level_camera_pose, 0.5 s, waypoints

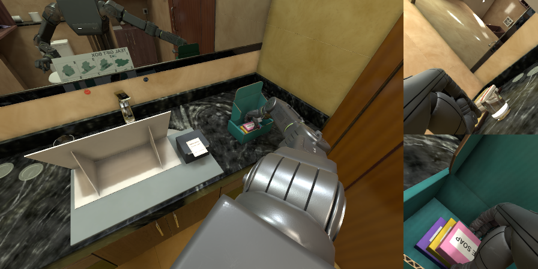R 253 608 671, 0 100 0, -50 0 87, 43, tips 14 9 105, 17 65 105, 3 65 105, -11 64 102, -24 60 92. L -476 512 -24, -58 71 40, 58 70 -41, 0, tips 18 -36 68, 15 -37 103, 5 -37 63, -8 -34 56, -19 -33 50. Base. Head -53 45. Camera 648, 0 71 71, 100 0 0
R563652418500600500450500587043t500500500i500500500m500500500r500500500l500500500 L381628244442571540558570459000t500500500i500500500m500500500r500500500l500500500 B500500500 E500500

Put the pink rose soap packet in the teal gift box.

R563652418500600500450500587051t500496500i500505500m500504500r500505500l500505500 Lt501499500i500499500l500500501
